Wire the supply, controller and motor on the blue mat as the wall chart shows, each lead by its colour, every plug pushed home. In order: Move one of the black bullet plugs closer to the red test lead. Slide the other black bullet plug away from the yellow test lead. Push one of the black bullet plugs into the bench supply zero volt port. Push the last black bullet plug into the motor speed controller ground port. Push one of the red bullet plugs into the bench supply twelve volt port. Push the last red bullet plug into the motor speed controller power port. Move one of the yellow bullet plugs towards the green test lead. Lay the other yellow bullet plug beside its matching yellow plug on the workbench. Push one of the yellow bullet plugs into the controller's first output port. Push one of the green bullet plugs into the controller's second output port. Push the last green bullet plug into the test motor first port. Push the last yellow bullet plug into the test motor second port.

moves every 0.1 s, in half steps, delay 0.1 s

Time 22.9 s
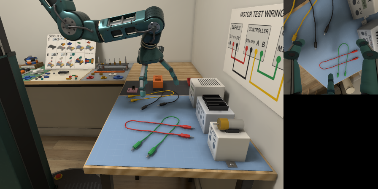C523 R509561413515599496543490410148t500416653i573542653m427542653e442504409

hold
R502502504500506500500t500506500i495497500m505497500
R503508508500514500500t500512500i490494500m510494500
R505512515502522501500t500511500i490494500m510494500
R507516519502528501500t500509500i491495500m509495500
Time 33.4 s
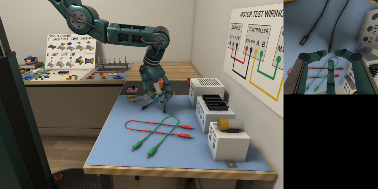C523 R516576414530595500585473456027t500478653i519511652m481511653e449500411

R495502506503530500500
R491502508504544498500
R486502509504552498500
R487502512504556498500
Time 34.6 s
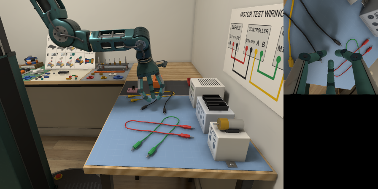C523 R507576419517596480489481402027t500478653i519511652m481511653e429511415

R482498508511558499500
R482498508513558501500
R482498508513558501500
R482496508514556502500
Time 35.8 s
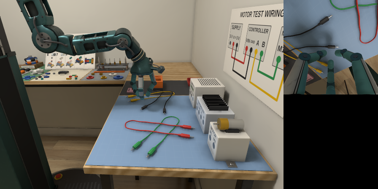C523 R497575424500600500407500464027t500478653i519511652m481511653e414515415

hold
hold
hold
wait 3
R511522491501500498500
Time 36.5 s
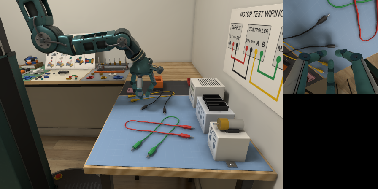C523 R496575424499600500406499465027t500478653i519511652m481511653e414515415

R520542483
R516548485
R508546491
R503534497
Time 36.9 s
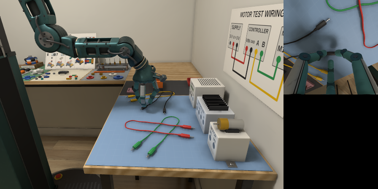C523 R500585421500600501406500465027t500478653i519511652m481511653e418514415

R500522500
hold
hold
Rt500506500i496498500m505497500
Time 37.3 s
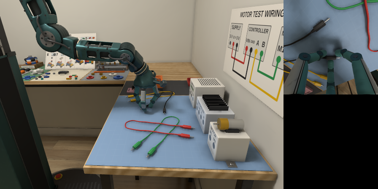C523 R500588421500600501406500465026t500478653i519511652m482511653e419514415

R500502500
Rt500506500i496497500
Rt500506500i496497500m506496499
Rt500506500i496497500m506496499
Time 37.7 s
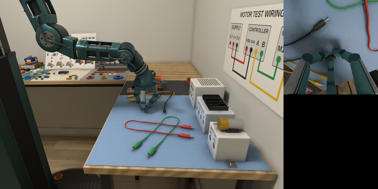C523 R499587421500600501406500465017t500485653i515509653m484509653e419514415

Rt500502499i498499499m504498498
Rt500503497i494497496m508495495
Rt500503497i494497496m509495495
hold
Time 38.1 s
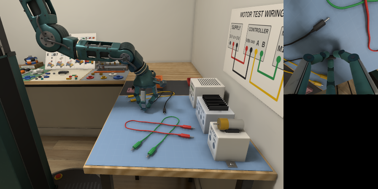C523 R499588421500600501406500465013t500487652i513507651m485509653e419514415

Ri496498499
Ri497499499
R500504500i497499499
Ri497499499
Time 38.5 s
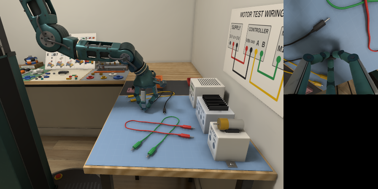C523 R499588421500600501406500465013t500488652i512507651m485509653e419514415

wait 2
Ri497500499
Ri496500499
Ri496500499
Ri496500499
Ri496500498
Ri496500498
R498500499498498499500i497500498
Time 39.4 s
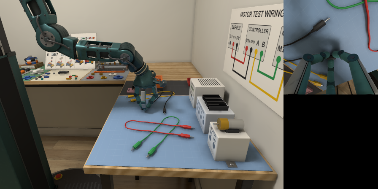C523 R499588421500600501406500465013t500488652i512507651m485509653e419514415

R497492497498492496500i497500499
R494488495501484493500i497500499
R488486492499476489500i497501499
R484488491498466487500i496501499
